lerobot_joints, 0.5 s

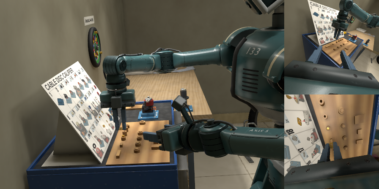R joints 83 24 -78 83 83 -99 -28, 514 -96 80, 0 0 -100, -100 7 0, 13. L joints 62 85 -82 137 -9 3 -99, 396 146 144, 55 -81 -20, -83 -56 0, 60. Torso joints 460. Base. Camera 419 953 466, 1 -97 -26, -100 1 -8
{"right_j1.pos": 83.2, "right_j2.pos": 24.0, "right_j3.pos": -77.6, "right_j4.pos": 83.2, "right_j5.pos": 82.6, "right_j6.pos": -98.8, "right_j7.pos": -27.9, "right_grip.pos": 11, "left_j1.pos": 61.6, "left_j2.pos": 85.3, "left_j3.pos": -82.2, "left_j4.pos": 136.7, "left_j5.pos": -8.8, "left_j6.pos": 2.6, "left_j7.pos": -98.6, "left_grip.pos": 54, "t1.pos": 460.0, "forward.pos": 0.0, "left.pos": 0.0, "turn_left.pos": 0.0}

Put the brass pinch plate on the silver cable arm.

{"right_j1.pos": 83.3, "right_j2.pos": 46.6, "right_j3.pos": -74.8, "right_j4.pos": 100.0, "right_j5.pos": 86.9, "right_j6.pos": -101.1, "right_j7.pos": -32.4, "right_grip.pos": 0, "left_j1.pos": 61.9, "left_j2.pos": 85.3, "left_j3.pos": -82.4, "left_j4.pos": 136.7, "left_j5.pos": -8.9, "left_j6.pos": 2.6, "left_j7.pos": -98.5, "left_grip.pos": 54, "t1.pos": 459.7, "forward.pos": 0.0, "left.pos": 0.0, "turn_left.pos": 0.0}
